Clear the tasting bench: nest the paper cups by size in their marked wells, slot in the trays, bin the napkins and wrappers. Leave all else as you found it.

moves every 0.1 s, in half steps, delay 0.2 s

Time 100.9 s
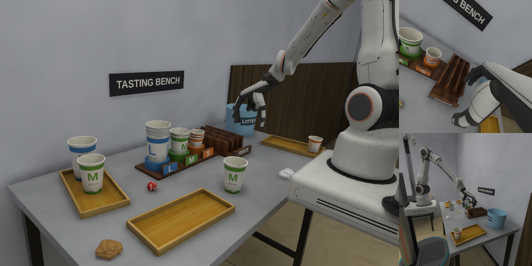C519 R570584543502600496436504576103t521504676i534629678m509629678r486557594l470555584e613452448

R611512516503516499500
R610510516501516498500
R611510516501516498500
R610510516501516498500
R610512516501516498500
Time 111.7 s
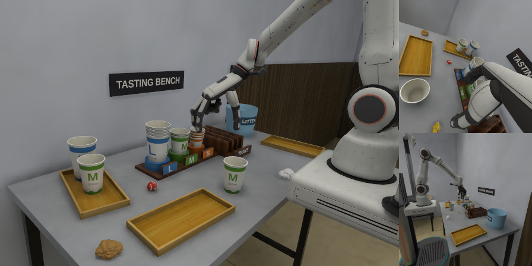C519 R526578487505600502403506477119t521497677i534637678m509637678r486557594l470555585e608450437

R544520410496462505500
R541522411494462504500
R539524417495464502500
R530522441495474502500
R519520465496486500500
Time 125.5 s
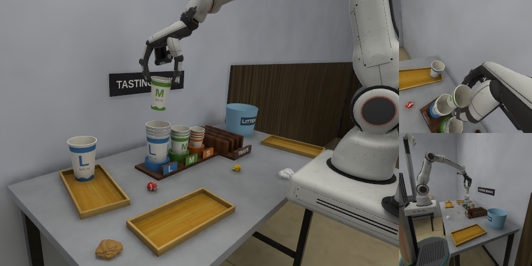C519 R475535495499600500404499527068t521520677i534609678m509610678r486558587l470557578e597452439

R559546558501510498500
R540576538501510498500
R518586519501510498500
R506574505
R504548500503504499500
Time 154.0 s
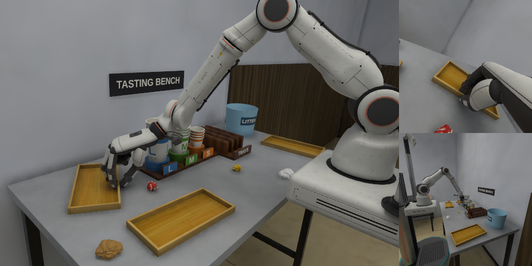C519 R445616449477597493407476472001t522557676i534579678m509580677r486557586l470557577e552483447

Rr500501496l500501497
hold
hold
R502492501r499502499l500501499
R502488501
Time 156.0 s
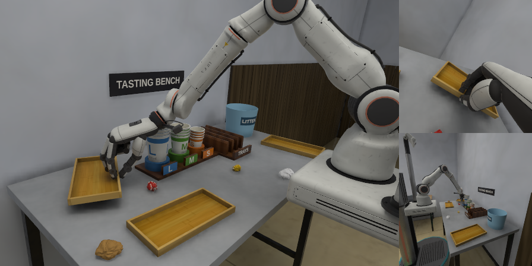C519 R445606449477597493407476472001t522558676i534579678m509581677r486560580l469560572e558476445

R502406501501504498500
R500392500502506496500
R501388498501508494500
R498390499502512492500
R498398499502514492500
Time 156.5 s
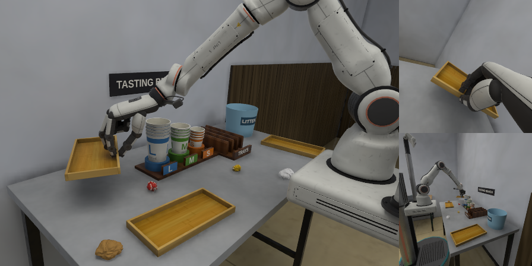C519 R445580449479598494405479476001t522558676i534579678m509581677r486560580l469560572e569465440

R503400503502514490500
R508402510501514489500
R517408525501518487500
R531418547502522486500
R545436565501526483500
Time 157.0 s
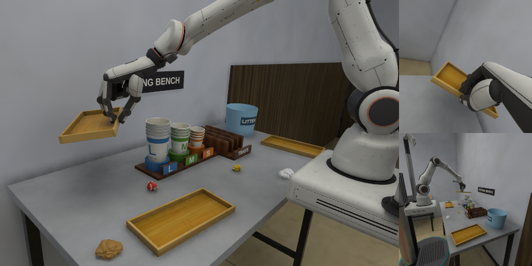C519 R446557450487599497402487488001t522558676i534579678m509581677r486560580l469560572e580458436

R556462579500530480500t504532486i495481492m499485492r500501499
R560484585499530479500
R556496583497530479500
R553500580497530479500
R552504577496532476500
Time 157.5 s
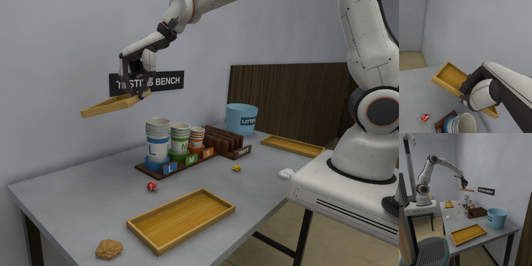C519 R461546471505600496402505517001t521558676i533579678m509581677r486561579l469560572e585456438

R549504571495532478500
R548504568494532480500
R547504566492530479500
R544502567491530481500
R541504563491530482500
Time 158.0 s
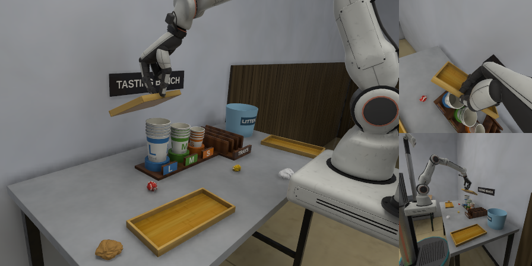C519 R474547489520597486412524541001t521558676i533579678m509581677r486561579l469560572e582459444

R542504561489530482500
R541506559487530481500
R539506558486532483500
R539504558485532484500
R540504556484530486500
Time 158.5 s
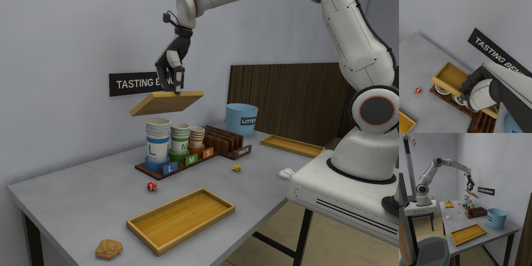C519 R485549504529590467433543560001t521558676i533579678m509581677r486561579l469560572e577464453

R539506553484530488500
R537506553482530487500
R537506553482530487500
R536506550483530490500
R539506549480530491500t505531487m498484492
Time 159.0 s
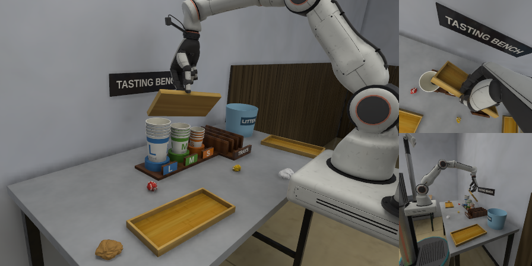C519 R494550518526580445458560568001t521558676i533579678m509581677r486561579l469560572e573473466

R540504547479530493500
R539506544480530495500
R537506544479532497500
R537506544478532496500
R538506542478530496500
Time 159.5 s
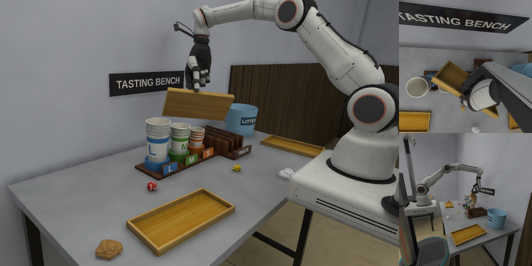C519 R504551531509565424484576563001t521558676i533579678m508581677r486561579l469560572e574483479

R537506539478530499500
R536506537479530501500
R536506537479530503500
R536506537479530503500
R535508534480530504500
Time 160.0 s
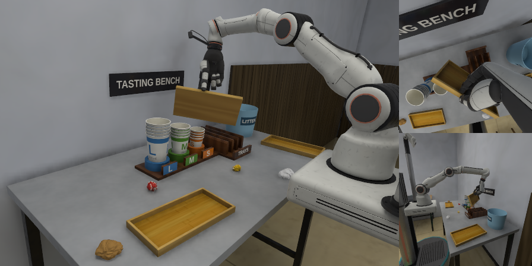C519 R511552541487550414500586550001t521557676i533579678m508580677r486561579l469560572e580494492

R536510532480530506500
R534512531479532508500
R532516530481532509500
R527512523486526507500
R515504511492514503500
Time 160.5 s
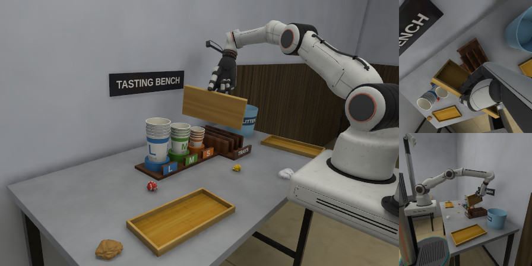C519 R518554551459531414507595531001t521557676i533579678m508580677r486561579l469560572e589499499

R504498500
hold
hold
hold
hold
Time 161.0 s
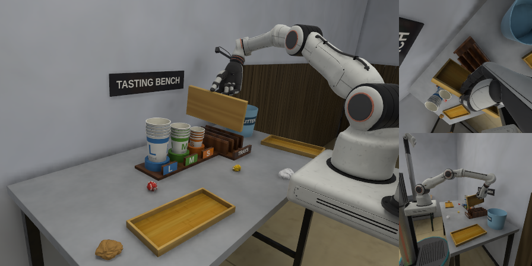C519 R521555553451525417507597525001t521557676i533578678m508580677r486561579l469560572e591498500

R500500496
hold
R500498496
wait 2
R511510505494512504500
R519520511488522508500
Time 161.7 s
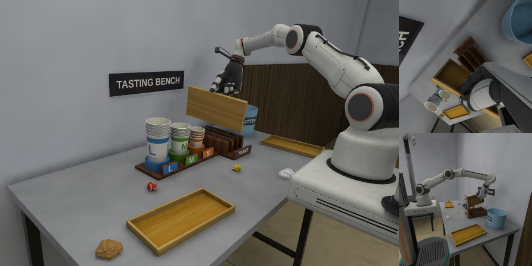C519 R520556553451525417507597525001t521557676i533578678m508580677r486561579l469560572e591498499

R519526511488524508500
R512522503490520507500
R503518497494512504500
R503514497
R501506498500502500500
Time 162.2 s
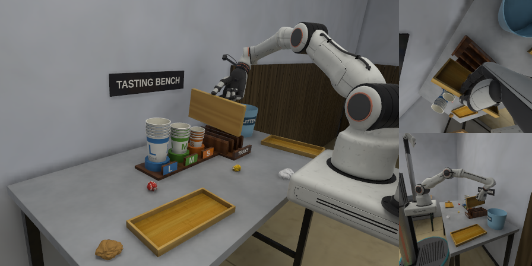C519 R523561555436514424504599515001t521557676i532578678m508580676r486561579l469560572e596496500

hold
hold
hold
R497506503497500501500
R494514508496502505500
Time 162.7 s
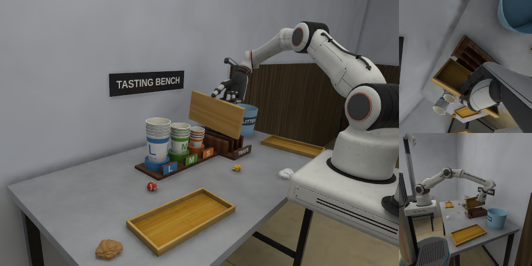C519 R523562556436514425504599515001t521557676i532578678m508580676r486561579l469560572e596496500

R495526506
R500528500
R500534496
R501536498
R501536498
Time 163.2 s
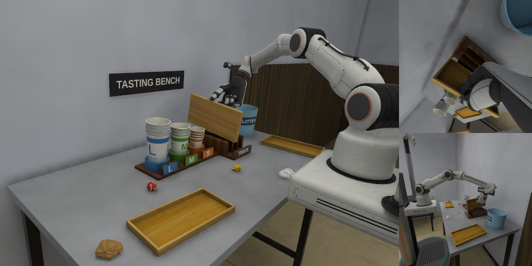C519 R522568557435511425502599513001t521557676i532578678m508580676r486561579l469560572e595501503

R502532496
R507526490
R512522488499500497500
R504526495494500493500
R490534507492500490500
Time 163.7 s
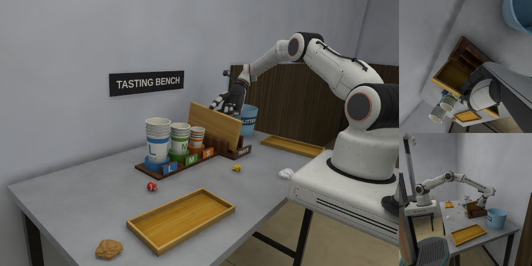C519 R522578556435511425502599512001t521557676i532578678m508580676r486561579l469560572e596504504

R482532511490500489500
R484522510492500490500
R494510504
R498502499
hold
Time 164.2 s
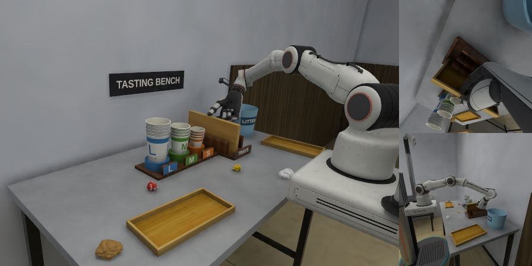C519 R520585559436512424511599505001t521557676i532578678m508580676r486561579l469560572e592518507

hold
Rt504525490i498487495m500489495
Rt501509497i500495498m500496498
Rt500499500i500501500m500501500
Rt500499500
Rt500499500i499502500m500502500
Rt500499500i500502500m500502500
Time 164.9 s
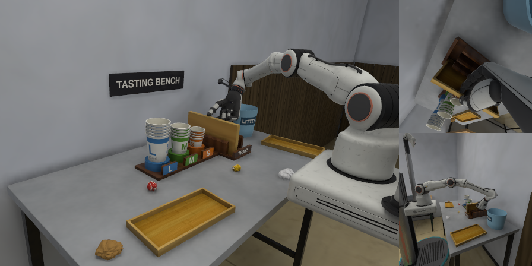C519 R520585559436511424511599505004t521554677i533579678m508581677r486561579l469560572e592518507

Rt500494500i500506500m500506500r500499502l500499502
Rt501489500i501508500m500509501l501496504
Rt501491500m500506501r500497508l500498506
Rt500496500m500501501r500498506l501497505
R503498499m500499500l501499507
